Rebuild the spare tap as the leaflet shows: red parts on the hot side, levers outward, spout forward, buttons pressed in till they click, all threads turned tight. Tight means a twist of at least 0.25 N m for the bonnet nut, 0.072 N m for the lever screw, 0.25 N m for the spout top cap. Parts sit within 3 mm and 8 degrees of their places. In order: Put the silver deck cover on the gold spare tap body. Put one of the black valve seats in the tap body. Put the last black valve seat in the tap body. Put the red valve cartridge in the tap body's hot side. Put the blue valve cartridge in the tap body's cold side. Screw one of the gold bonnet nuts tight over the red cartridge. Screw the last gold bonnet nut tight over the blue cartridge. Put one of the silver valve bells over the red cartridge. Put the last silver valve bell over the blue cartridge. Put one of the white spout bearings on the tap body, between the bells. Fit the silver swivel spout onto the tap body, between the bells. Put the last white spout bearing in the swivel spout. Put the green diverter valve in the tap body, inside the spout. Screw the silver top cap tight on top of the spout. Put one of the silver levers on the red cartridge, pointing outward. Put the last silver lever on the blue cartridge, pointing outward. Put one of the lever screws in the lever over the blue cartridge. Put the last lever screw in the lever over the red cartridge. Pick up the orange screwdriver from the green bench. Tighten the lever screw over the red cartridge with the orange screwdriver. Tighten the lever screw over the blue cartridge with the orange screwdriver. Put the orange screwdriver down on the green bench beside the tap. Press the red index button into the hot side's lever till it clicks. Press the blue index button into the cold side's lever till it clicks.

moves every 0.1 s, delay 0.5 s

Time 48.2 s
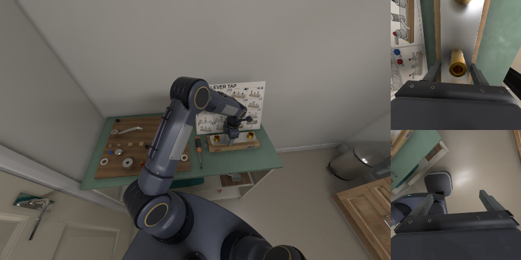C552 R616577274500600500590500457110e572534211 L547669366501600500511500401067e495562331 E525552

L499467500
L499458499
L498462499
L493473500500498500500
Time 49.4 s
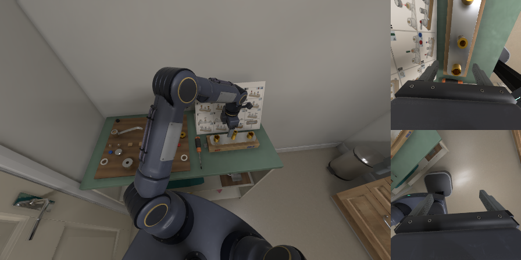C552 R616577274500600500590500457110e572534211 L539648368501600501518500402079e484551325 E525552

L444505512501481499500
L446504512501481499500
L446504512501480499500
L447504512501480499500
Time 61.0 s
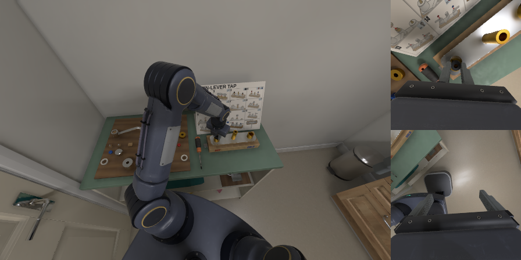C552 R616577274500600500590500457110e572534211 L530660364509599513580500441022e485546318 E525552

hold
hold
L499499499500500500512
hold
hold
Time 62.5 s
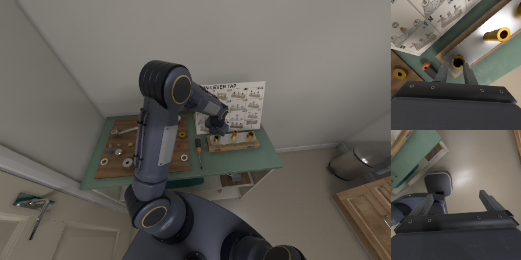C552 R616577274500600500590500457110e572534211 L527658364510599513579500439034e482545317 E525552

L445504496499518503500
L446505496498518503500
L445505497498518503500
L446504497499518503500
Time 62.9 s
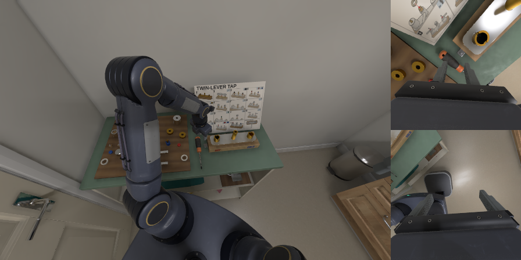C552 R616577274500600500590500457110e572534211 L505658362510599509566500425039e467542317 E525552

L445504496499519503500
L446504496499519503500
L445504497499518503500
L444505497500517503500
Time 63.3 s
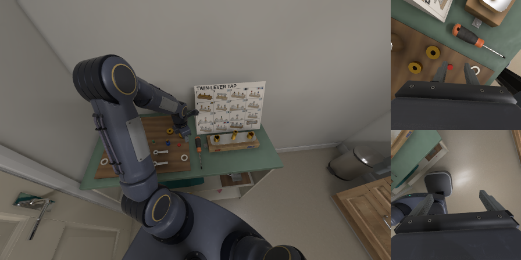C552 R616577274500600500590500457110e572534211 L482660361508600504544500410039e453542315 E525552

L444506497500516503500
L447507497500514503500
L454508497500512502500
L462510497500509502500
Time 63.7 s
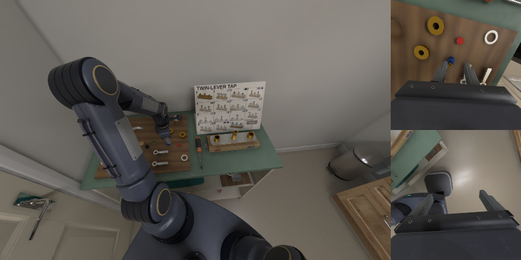C552 R616577274500600500590500457110e572534211 L459662360505600501517500401039e443542313 E525552

L477512498501505501500
L489513499501503501500
L498509499
L500504499
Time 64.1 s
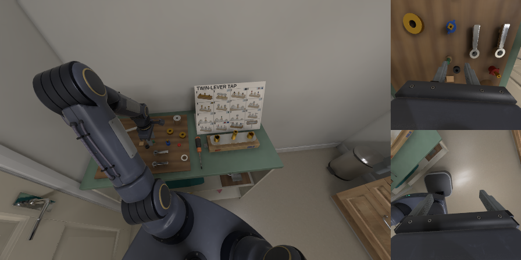C552 R616577274500600500590500457110e573534211 L435665360501600500495500400039e436544312 E525552

hold
hold
hold
hold
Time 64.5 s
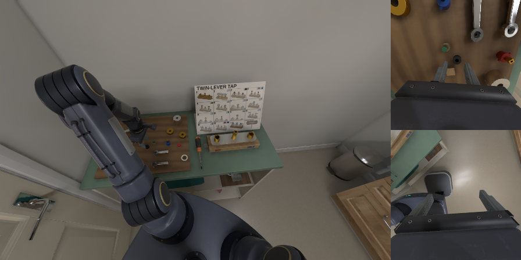C552 R616577274500600500590500457110e573534211 L427670359500600500487500401039e432547314 E525552

hold
L501499499
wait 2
L500500498
L501503498
L501507497
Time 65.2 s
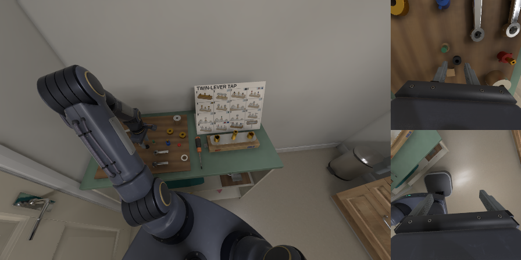C552 R616577274500600500590500457110e573534211 L427671359500600500487500401039e432548315 E525552

L501510497
L501512497
L501510498
L500508499
hold
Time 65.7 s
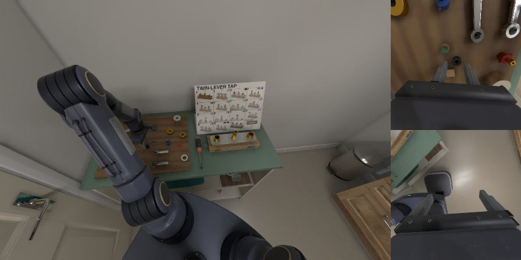C552 R616577274500600500590500457110e573534211 L427672359500600500487500401039e432548315 E525552

L500500500500500500500
L500499500500500500461
hold
hold
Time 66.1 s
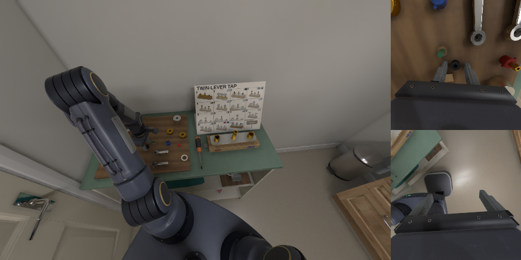C552 R616577274500600500590500457110e573534211 L428676358500600500487500401039e431550318 E525552

hold
hold
hold
hold
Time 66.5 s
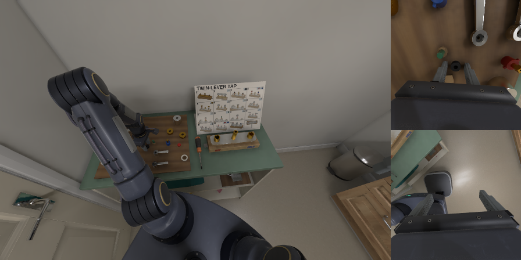C552 R616577274500600500590500457110e573534211 L428677358500600500487500401039e431551319 E525552

hold
L500492499
L503482499500499500500
L512471502500497500500
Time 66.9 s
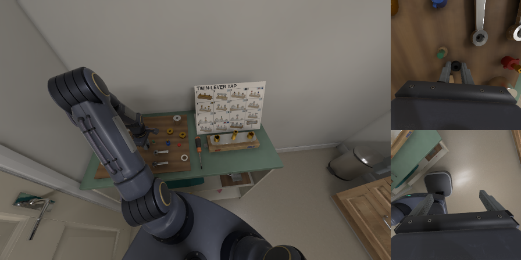C552 R616577274500600500590500457110e573534211 L428677358500600500487500401023e431551319 E525552

L522465506500495500500
L534468509500494500500
L543475512500494499500
L547484514499494499500
L550489515499493500500
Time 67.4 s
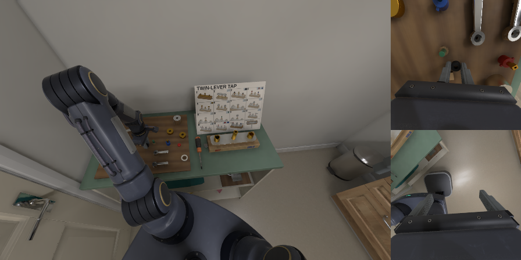C552 R616577274500600500590500457110e573534211 L428674358500600500488500401022e432549317 E525552

L552492515500492500500
L552493514501492500500
L551493512500492500500
L553493511500491499500
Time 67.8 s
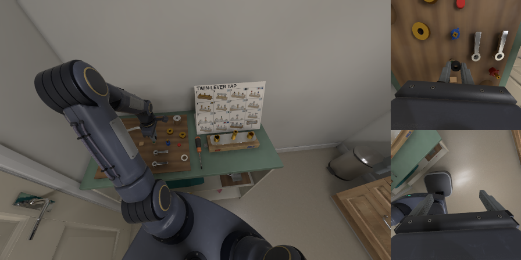C552 R616577274500600500590500457110e572534211 L442661362500600500496500400022e437543311 E525552

L553493509500491499500
L553493507500491500500
L553493505501491500500
L554493503501491500500
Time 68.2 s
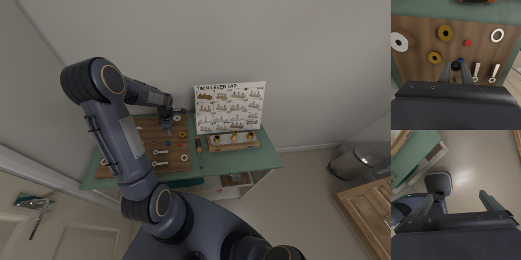C552 R616577274500600500590500457110e572534211 L464657369500600500507500400022e445544316 E525552

L553493501500491499500
L554493500500491499500
L553494498500491500500
L553494496500491500500
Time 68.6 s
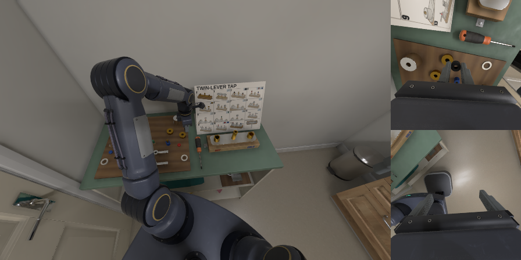C552 R616577274500600500590500457110e572534211 L490654374500600499522499403022e456546322 E525552

L553493495500491499500
L553493495500492499500
L553493495500492500500
L553494495501492500500
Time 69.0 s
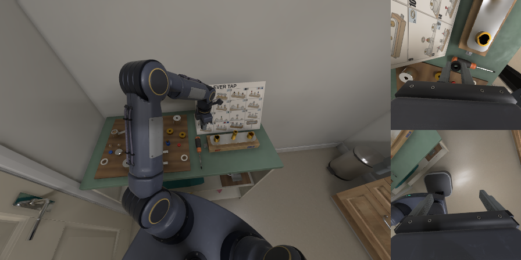C552 R616577274500600500590500457110e572534211 L510652374500600500534500406022e468548325 E525552

L554494496501492500500
L553494496500493499500
L553496495500493499500
L551499495500494500500
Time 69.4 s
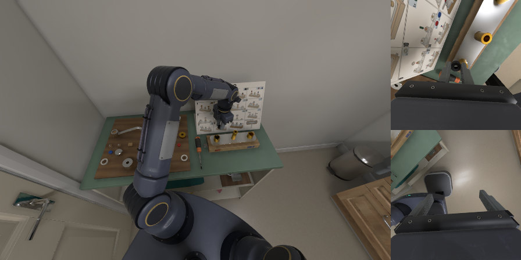C552 R616577274500600500590500457110e572534211 L536649372500600499547499412022e483552326 E525552

L547506496500495500500
L538513497501496499500
L522516498501497499500
L509517499500498499500
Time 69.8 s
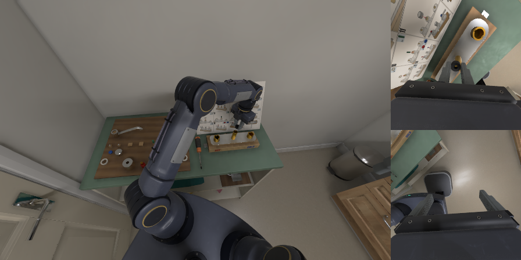C552 R616577274500600500590500457110e572534211 L559646371500600500557500418022e499560326 E525552

L502511500
L499505500
hold
hold
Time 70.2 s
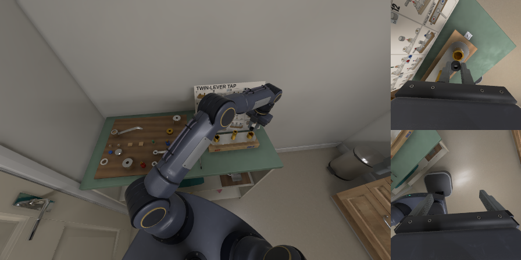C552 R616577274500600500590500457110e571534211 L578650369500600500563500422022e514573325 E525552

hold
hold
hold
L497499500
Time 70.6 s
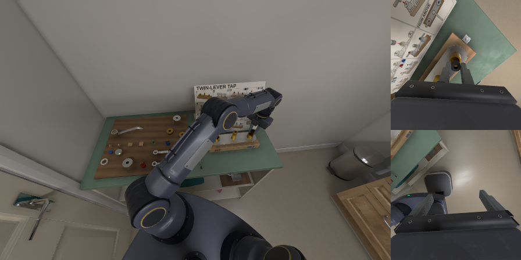C552 R616577274500600500590500457110e572534211 L579655369500600500564500423022e517577325 E525552

hold
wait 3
L499501500
L499502500
L499504500
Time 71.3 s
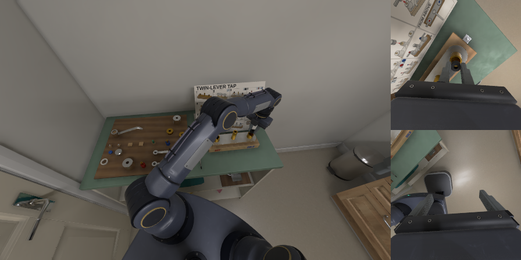C552 R616577274500600500590500457110e572534211 L579655369500600500564500423022e516577326 E525552

L499505499
L498505499
L498505499
L499505500
L499505499
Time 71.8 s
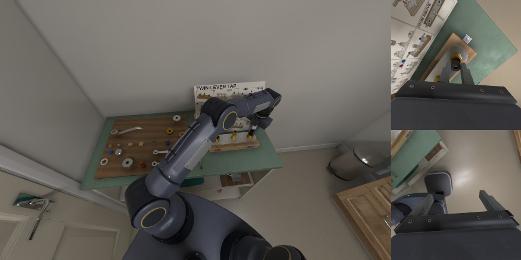C552 R616577274500600500590500457110e572534211 L579655369500600500564500423022e517577326 E525552

L499505499
L498505499
L498505500
L499504500
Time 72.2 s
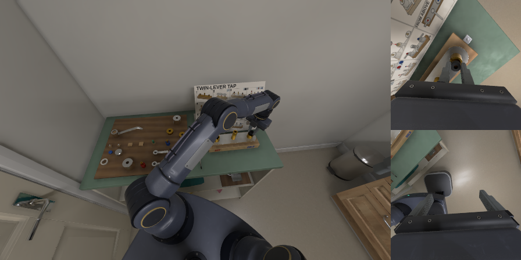C552 R616577274500600500590500457110e572534211 L579658369500600500564500423022e517578326 E525552

L499499499
hold
L499499499500500500500
hold
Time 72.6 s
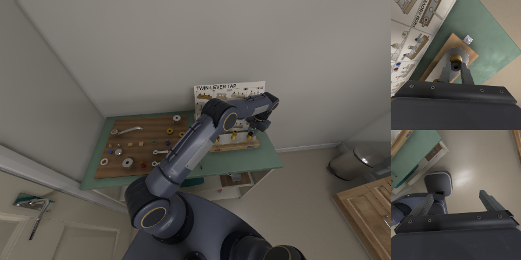C552 R616577274500600500590500457110e572534211 L579660369500600500564500423022e517579326 E525552

hold
hold
L498499500500500500512
hold
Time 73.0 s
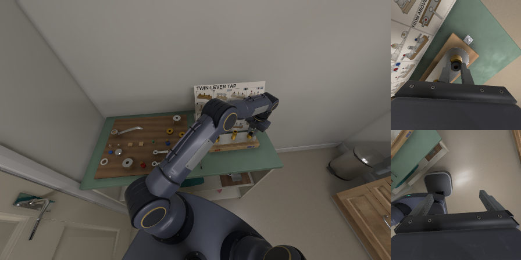C552 R616577274500600500590500457110e572534211 L579661369500600500564500423022e517579326 E525552

hold
hold
L499499499
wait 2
L498494500500499500500
L498487499500498500500
L491477497500496500500
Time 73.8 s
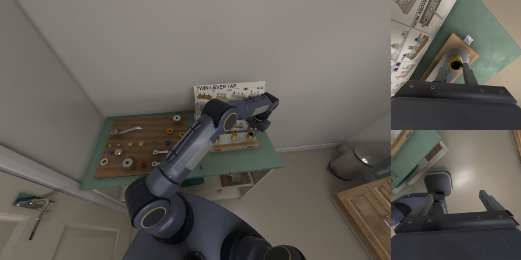C552 R616577274500600500590500457110e572534211 L579661369500600500564500423033e517579326 E525552

L481469495500494500491
L468471492500492500500
L456480487500490500500
L449490485500489500500
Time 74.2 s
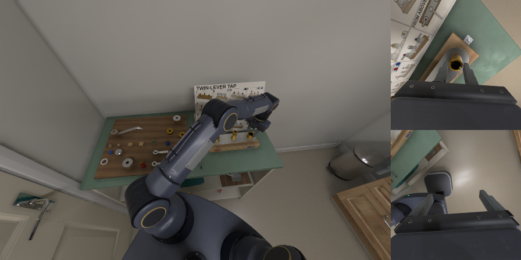C552 R616577274500600500590500457110e572534211 L579660369500600500564500423034e517579326 E525552

L446497485500488500500
L446502485500487500500
L446504485500486500500
L446504485500485500500
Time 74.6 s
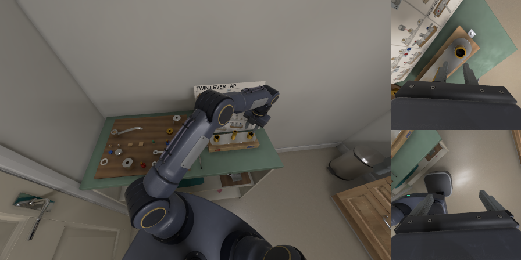C552 R616577274500600500590500457110e572534211 L571649367500600500571500429034e510567324 E525552

L446504485499485500500
L445504485499484501500
L446504485500484501500
L447503485500484500500
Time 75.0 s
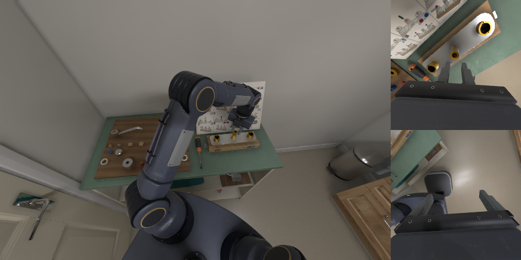C552 R616577274500600500590500457110e572534211 L550647361500600501582500443025e495551319 E525552

L447503485500484500500
L446504485500484500500
L447504485499484500500
L447504485499484501500
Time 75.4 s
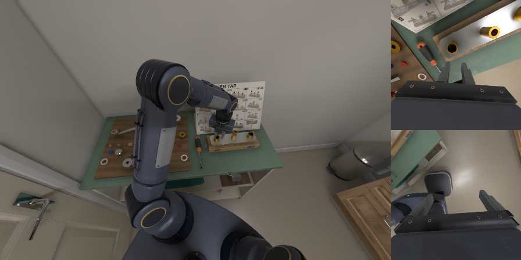C552 R616577274500600500590500457110e572534211 L527649355500600500593500463025e481542314 E525552

L446504485500484501500
L447504485500485500500
L447504485500485500500
L446504485500485501500
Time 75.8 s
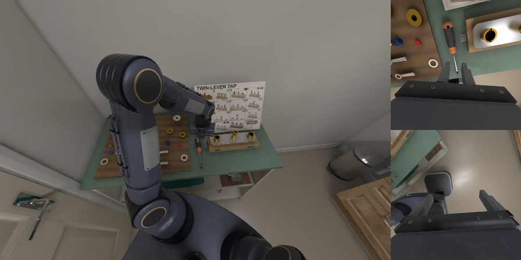C552 R616577274500600500590500457110e572534211 L504651349501600501599500487025e467537307 E525552

L446504484500485501500
L447504484500486500500
L446505484500487500500
L447505485500488501500
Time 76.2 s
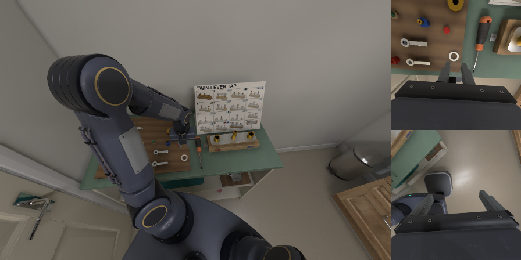C552 R616577274500600500590500457110e572534211 L482653343501600500600499510025e454535300 E525552

L447506486500489501500
L451508487500490501500
L459510489500492501500
L471512492499495501500
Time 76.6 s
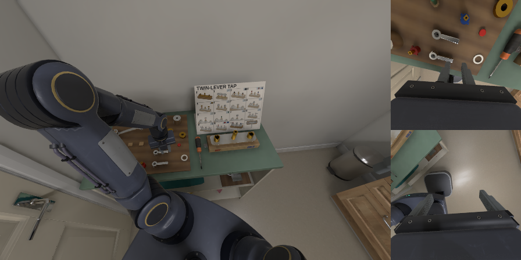C552 R616577274500600500590500457110e572534211 L462655338501600500596499529025e442534292 E525552

L484513496500497501500
L494511499
L499507500500500500500
L500503500
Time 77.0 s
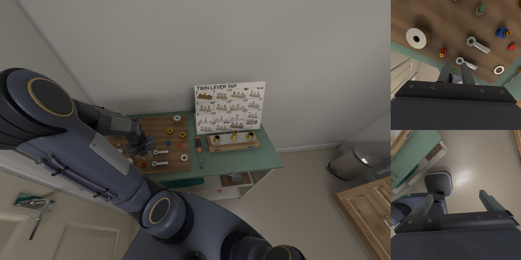C552 R616577274500600500590500457110e573534212 L437658331501600501588499547025e437535287 E525552

hold
hold
hold
hold
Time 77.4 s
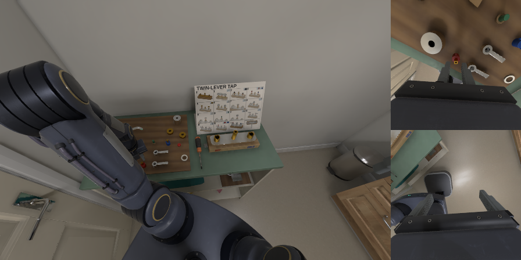C552 R616577274500600500590500457110e573534211 L429663329500600500586500552025e440535294 E525552

L501500499
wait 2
L500500499500501500500
L500502499500506500500
L500505499500512500500
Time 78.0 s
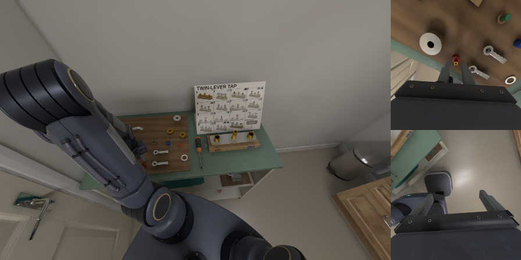C552 R616577274500600500590500457110e572534211 L429664329500600500586500552025e441536295 E525552

L500509500500514500500
L500511500500513500500
L499511499500508500500
L499509498
